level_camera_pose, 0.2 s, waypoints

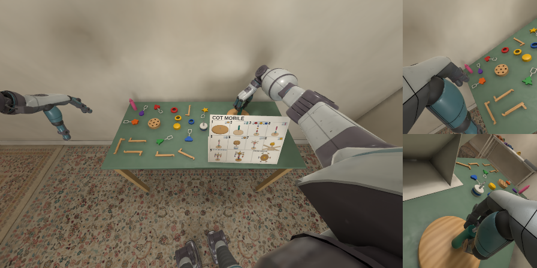R 289 678 724, -2 100 0, -92 -1 -40, 18, tips 22 41 153, 34 83 154, 9 77 154. L -511 419 363, 0 100 0, -5 0 -100, 119, tips 22 14 152, 30 -130 154, 6 -130 154. Base. Head -20 54. Camera 776, 0 81 59, 100 0 0
R572669431498600500408499460018t500500500i500500500m500500500 L372605341500600500495500400119t500500500i500500500m500500500 B500500500 E500500

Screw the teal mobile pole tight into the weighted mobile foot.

R572669431500600500409500459004t500509497i499495499m500496499 L373605340500600500495500400119
